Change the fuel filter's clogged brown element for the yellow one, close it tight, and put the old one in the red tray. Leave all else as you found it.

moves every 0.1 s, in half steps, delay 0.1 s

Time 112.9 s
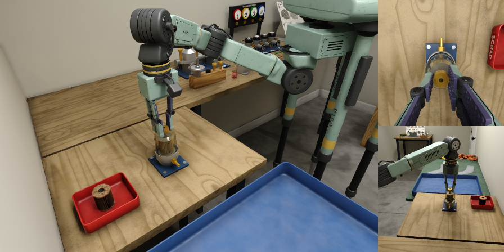C533 R479583380500600500413500451024e516548458

R500500500500616500500
R498500500500614500500
R498500500500614500500
R500500500500614500500e502496498
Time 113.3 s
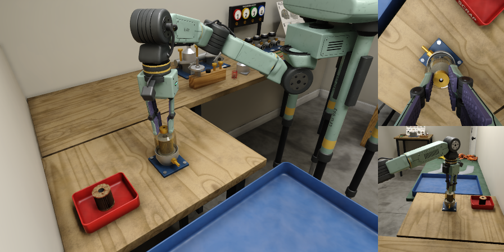C533 R479583379500600500405500530024e518545458

R500500500500612500500
R500500500500614500500
R500500500500614500500e498502498
R500500500500614500500
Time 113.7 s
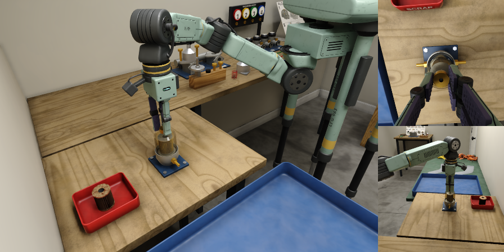C533 R479583379500600500458500591024e519543458

R500500500500614500500e498502500
R500500500500614500500e496508500
R500500500500614500500
R500500500500612500500e504494500
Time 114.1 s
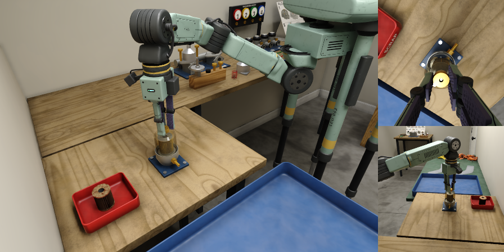C533 R479583379500600500539500592024e518544457

R500500500500614500500e498502500
R500500500500616500500
R500500500500612500500
R500500500500596500500
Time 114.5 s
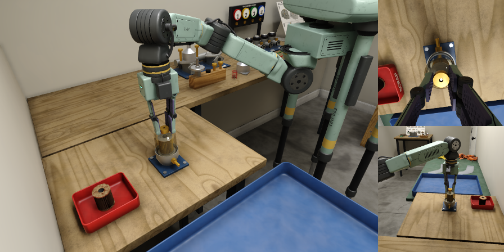C533 R479583379500600500594500534024e519544457

R500500500500574500500
R500500500500542500500
R500500500500514500500
hold
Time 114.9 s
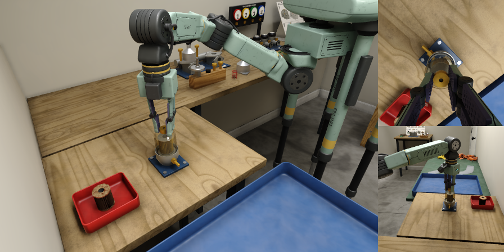C533 R479583379500600500598500480024e520541457

hold
R500500500500474500510
R500500500500446500509
R500500500500418500500
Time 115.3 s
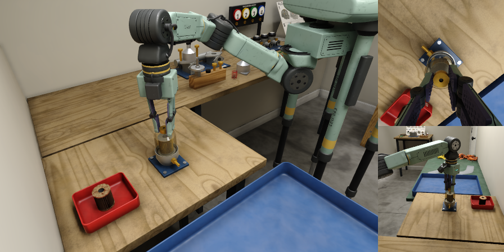C533 R479583379500600500599500486024e520541457

R500500500500402500500
R500500500500394500500
R500500500500394500500
R500500500500392500500
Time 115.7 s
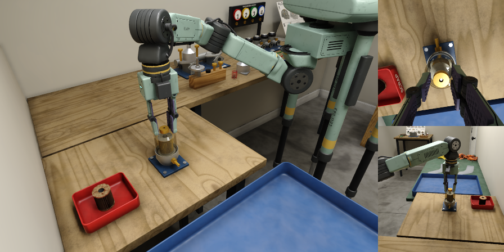C533 R479583379500600500587500549033e518544457

R500500500500392500500
R500502500500392500500
R500500500500392500500
R500500500500392500500
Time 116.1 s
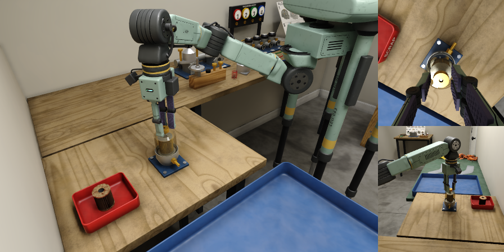C533 R479583379500600500527500596033e517548457

R500500500500394500500
R500500500500394500500
R500500500500394500500
R500500500500392500500
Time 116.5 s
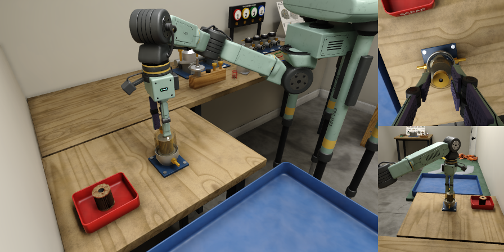C533 R479583379500600500452500588033e515551457

R500500500500394500500
R500500500500392500500
R500500500500392500500
R500500500500392500500
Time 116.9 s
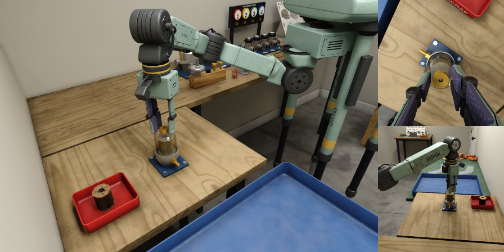C533 R479583379500600500404500529033e514553457

R502500500500392500500
R500500500500392500500
R500502500500394500500e500500498
R500502498500394500500
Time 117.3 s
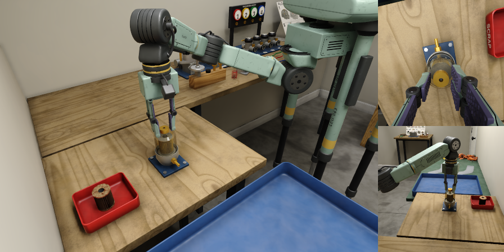C533 R479583380500600500412500452033e513555456

R500500500500392500500
R500500500500392500500
R500500500500396500500
R500498500500412500500
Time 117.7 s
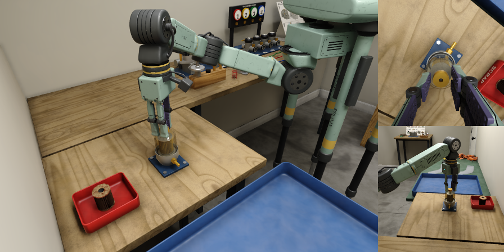C533 R479583379500600500472500404033e513556456

R500500500502430500500e506484502
R500500500500460500500
hold
hold
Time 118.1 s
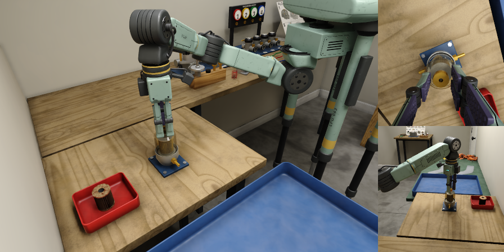C533 R479583379500600500521500402033e514554456

hold
R500500500500526500467
R500500500500554500500
R500500500500580500500
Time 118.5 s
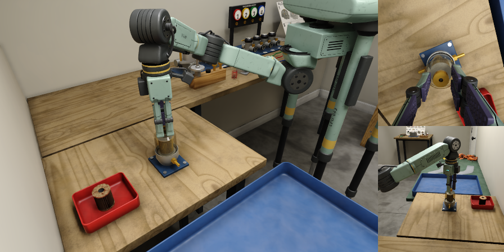C533 R479583379500600500515500401032e514554456

R500500500500598500500
R500500498500604500500
R500500498500604500500
R500500498500608500500
